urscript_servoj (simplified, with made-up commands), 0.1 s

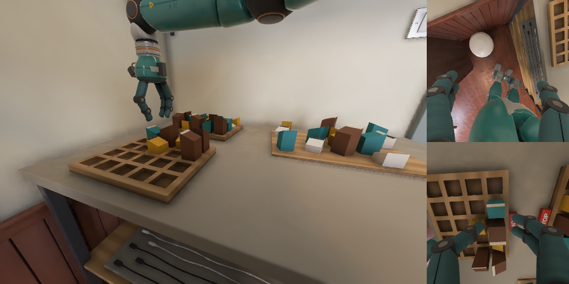R joints 113 33 -74 51 -88 92 -90, 642 -75 913, 0 0 -100, 67 -74 0, 46, tips 0 -32 146, 12 31 147, -12 31 147. L joints 125 91 -59 136 -51 100 11, 300 220 1074, 1 0 -100, 38 -93 0, 126, tips 0 75 145, 12 -74 147, -12 -74 147. Torso joints 409. Base. Head -26 20. Camera 183 -40 978, 85 -41 -34, -44 -90 0
right: servoj([1.9744, 0.5757, -1.2880, 0.8850, -1.5407, 1.6143, -1.5733])
right: rq_move(163)
right: set_thumb([0.000, -0.032, 0.146])
right: set_index([0.012, 0.031, 0.147])
right: set_middle([-0.012, 0.031, 0.147])
left: servoj([2.1900, 1.5901, -1.0341, 2.3663, -0.8893, 1.7490, 0.1944])
left: rq_move(0)
left: set_thumb([0.000, 0.075, 0.145])
left: set_index([0.012, -0.074, 0.147])
left: set_middle([-0.012, -0.074, 0.147])
set_torso([0.409])
set_base([0.000, 0.000, 0.0000])
set_head([-0.4512, 0.3483])

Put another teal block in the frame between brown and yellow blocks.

right: servoj([1.9513, 0.7721, -1.2629, 1.1567, -1.5136, 1.6441, -1.4855])
right: set_index([0.012, 0.032, 0.147])
right: set_middle([-0.012, 0.030, 0.147])
left: servoj([2.1910, 1.5878, -1.0343, 2.3663, -0.8891, 1.7493, 0.1969])
